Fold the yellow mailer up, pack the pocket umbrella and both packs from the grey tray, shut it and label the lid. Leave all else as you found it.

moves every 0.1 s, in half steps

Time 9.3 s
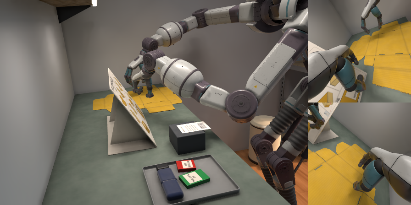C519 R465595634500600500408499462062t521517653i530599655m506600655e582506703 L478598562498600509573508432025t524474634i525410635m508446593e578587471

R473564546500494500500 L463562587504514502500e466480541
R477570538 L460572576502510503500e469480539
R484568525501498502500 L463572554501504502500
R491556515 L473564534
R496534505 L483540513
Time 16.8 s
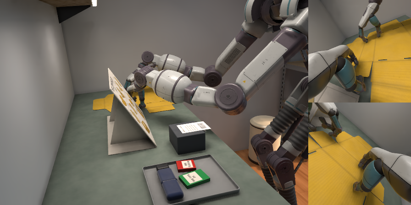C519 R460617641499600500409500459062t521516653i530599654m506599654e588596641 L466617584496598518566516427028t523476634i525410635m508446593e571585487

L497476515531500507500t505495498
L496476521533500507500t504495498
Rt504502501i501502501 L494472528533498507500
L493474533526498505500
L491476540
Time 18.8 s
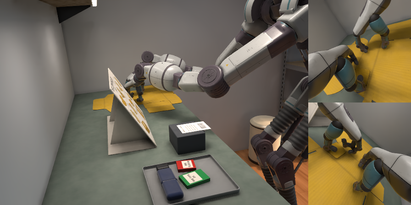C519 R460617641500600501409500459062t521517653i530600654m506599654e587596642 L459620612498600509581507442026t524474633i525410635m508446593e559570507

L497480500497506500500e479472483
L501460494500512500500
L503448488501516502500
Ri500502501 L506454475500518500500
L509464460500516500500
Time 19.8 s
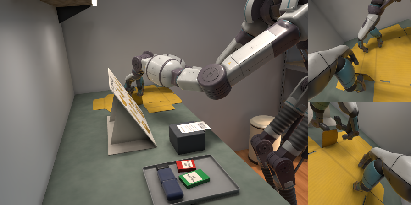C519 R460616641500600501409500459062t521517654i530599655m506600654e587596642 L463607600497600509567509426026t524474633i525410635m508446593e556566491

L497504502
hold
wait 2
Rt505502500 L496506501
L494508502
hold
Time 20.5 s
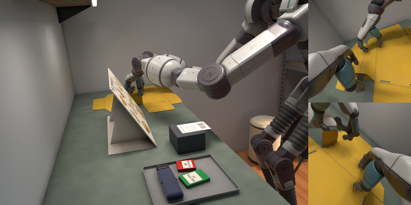C519 R460617641500600501409500459062t521517653i530599654m506600654e587596642 L462607601497600509567508426026t524474633i525410635m508446593e556566491

hold
hold
L496476498
R503520498i500502501 L503454498e487478487
R516496501 L535452493
R530470502e517510502 L577476488
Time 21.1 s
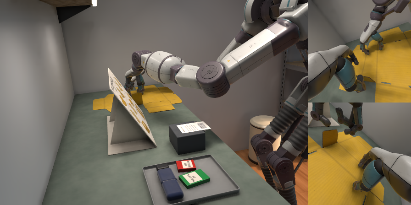C519 R461616641500600500409500459062t524518653i529601655m506600654e588597642 L465600600497600509567508426026t524474633i525410635m508446593e555563488

R550456509t500501500e529516508 L602490481
R568454513t497499500i500498499 L608488479
R579474517t496499500 L607492478
R580488519 L605496479500502497500
R582500517499500498500t498499500 L604502477
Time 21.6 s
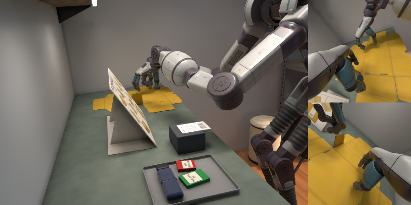C519 R477608644499600501409499460062t522518654i530599654m506600654e600602645 L490597595497600509567509426026t524474633i525410635m508446593e564572473

R585502518e567526511 L604508477e539528449
R585504518e567526508 L604520480e542530452
R585506518 L599538484e547536459
R583512519 L579564491500500497500e551542471
R579514520 L556580497
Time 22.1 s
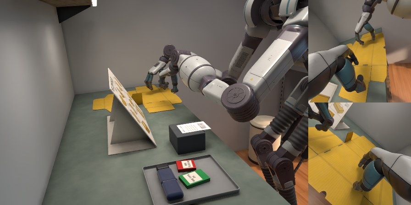C519 R498609649499600500409499460062t521517654i530599654m506600654e617608648 L514604591497599510567509426026t524474633i525410635m508446593e575581462

R562516515 L531580501
R546518510 L514562505500500500500
R524514504 L504534505
hold
L500502500
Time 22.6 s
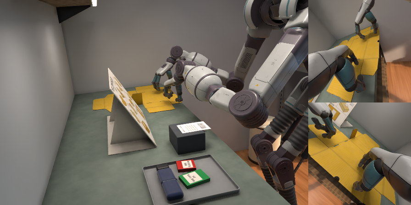C519 R508612651499600500409499460062t521517654i530599654m506600654e627610649 L519616591497599510567509426026t524474633i525410635m508446593e581587462

hold
L500502500
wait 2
L503498500
L503496500
hold
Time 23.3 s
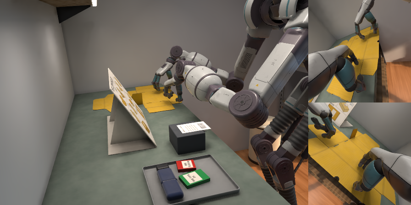C519 R508612651500600500409500460062t521517654i530599654m506600654e627610649 L519616591497599510567509426026t524474633i525410635m508446593e581587462

R500500500
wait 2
R499516508 L497516500500502500500
R497532515500502500500 L495530496500504500500
R495542514 L495536496
R496534505e510508487 L496526501
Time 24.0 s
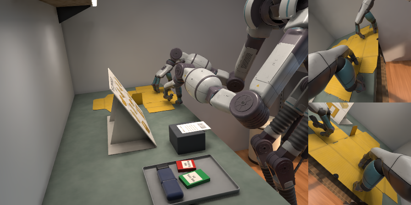C519 R508616653500600500408500460062t522517653i530599654m506600654e628611649 L518620591498599510566509425026t524474633i525410635m508446593e582587461

R500526500 L497516510
R501526502 L495508516
L493502523
Rm500499500 L493502523
L494502515
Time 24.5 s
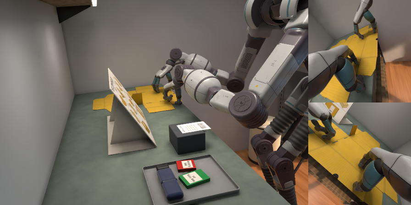C519 R508616653500600500408500461063t522517653i530599654m506600654e628611648 L518622594498599510566509425026t524474633i525410635m508446593e581588465

hold
Lt501499499
Ri501499501
hold
hold
R500526500 L496500508
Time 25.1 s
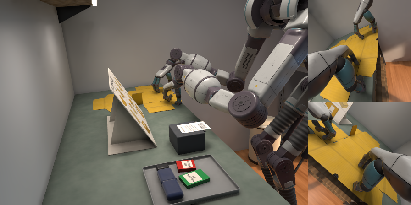C519 R508616653500600500408500461062t522517653i530599655m506599654e628611648 L518622594497599510566509425027t524475634i525410635m508446593e581588465

Rt499500500
L496496508t502498499
L496494508
L496492508t502497498
Rt499501500 L497492510
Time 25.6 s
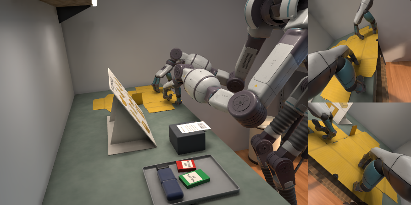C519 R508616653499600500408499461062t522516653i530599655m506599654e628611648 L518621595497599510566509425028t524476634i525410635m508446593e581588466

L496490511503500500500t502496498
L496488511506500501500
Rt499501500 L496486511514498502500
Rt499501500i501500500 L496482511521498504500e519510482
L495480514528498504500t503495498
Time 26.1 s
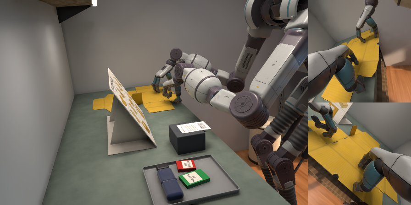C519 R508616653499600500408499461062t521516653i530599655m506599654e628611648 L517618596497599516565514426027t523475634i525410635m508446593e583589463

L495474516532498505500
Ri501500500 L494472522533498507500
L492470526531500507500t503495498
Rt502502500 L491472535521500504500
Ri501500500 L491476540t503498501
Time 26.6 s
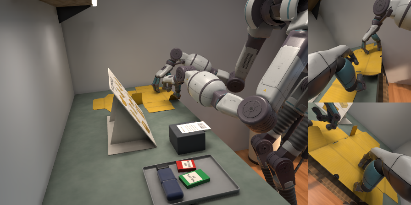C519 R508616653499600500408500461062t519517653i530599654m506599654e628611648 L516608601492591541564536432023t525471630i525410635m508446593e588592461

Rt503501501 L488478547
L488482550500498500500t501501503
Rm500501500 L487500555t500502503
Rt503501501 L487518558498498501500t499503503
L486534557490496497500t499505504
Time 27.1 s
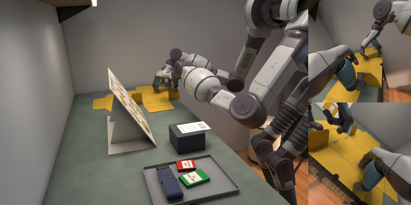C519 R508616653500600501408500461062t520517653i530600654m506599654e628611649 L514605613492591541564536432023t526471633i525410635m508446593e584593472

Rt504501500 L485532552482492493500t499503502
L486530547478486492500t499502501
L486532541477482490500t499502500e481496573
L489536531475480491500
Rt504502501i500499501 L490540520475480491500t499501499
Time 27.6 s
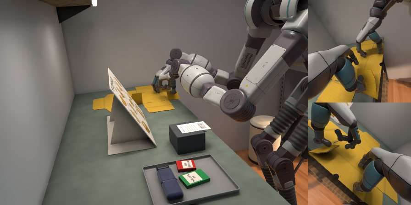C519 R508616654500600500408500460063t520517653i530599654m506600654e628611649 L511613622495597524574520436027t525475634i525410635m508446593e579592490

L494542512477484493500t499500499
L495536506478488494500
Rt505502500 L495526504485494497500
L495514504492498499500t500499500
L497492502496504501500
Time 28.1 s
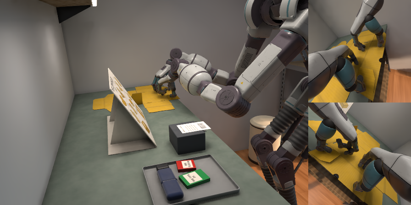C519 R508616654499600500408500460063t521517653i530599655m506600654e628611649 L511620623498600509580507440027t524475633i525410635m508446593e577591498

L500468500498508501500
L504452492498514501500
L505450481500516500500e475476468
Ri499500500 L505458468500518500500
L508472455500516500500
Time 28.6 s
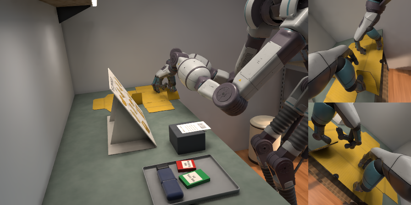C519 R508616654499600500408499460063t521516653i530599655m506600654e628611649 L512610620498600509573508432026t524474633i525410635m508446593e573587493

Rt506502500 L509484453500516500500
Rt506502501 L508490458500514500500
L503498475
L501502492499504498500
hold
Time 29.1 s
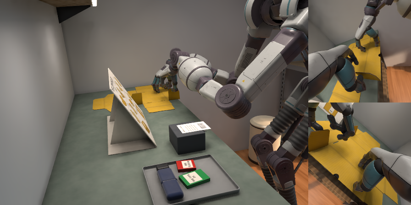C519 R508616653500600500408500460062t521517653i530599655m506600654e628611649 L514607611498600509566508425026t524474633i525410635m508446593e573586484

Ri500500499
Rt507502500 L497504502
hold
Ri500499500
Ri500499501 L494504502
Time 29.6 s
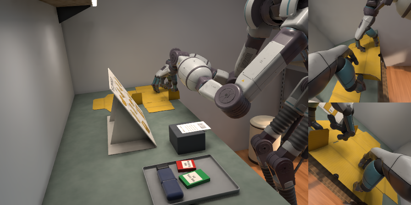C519 R508616653500600501408500460063t521516653i530600654m506599654e627611649 L514607612498600508566508425026t524474633i525410635m508446593e573586484

Rm500500501
hold
L497504502
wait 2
Rm499500500
Rt507503501 L497490500
L497466500
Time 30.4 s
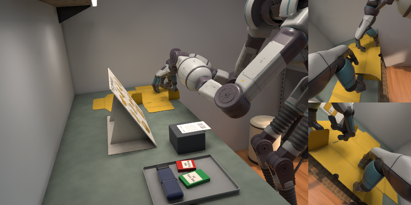C519 R508616654500600500408500460062t521517653i530599655m505599655e628611649 L514607612498600508566508425026t524474633i525410635m508446593e572585484

R500516497 L491450482
R498496497i499499500 L480462445
R491476495t507502500 L464478409500500500500e500482422
R479458493t502501500m501500500 L461488391e507480408
R471456492t496499499 L464490389502500499500e513480409
